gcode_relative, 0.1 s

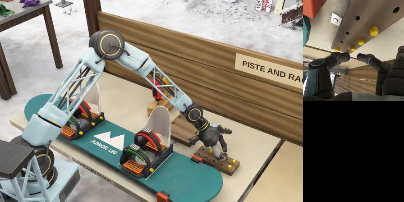R 583 -617 57, 11 -56 -82, 98 22 -2, 17, tips 0 -21 158, 30 124 157, 0 19 160, -30 125 157. Base. Camera -652 -810 1239, 75 33 -58, 36 -93 -6

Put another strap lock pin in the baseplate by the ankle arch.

G91 G1 X0.0 Y0.0 Z-4.8 A0.0 B0.0 C0.0 S17.0
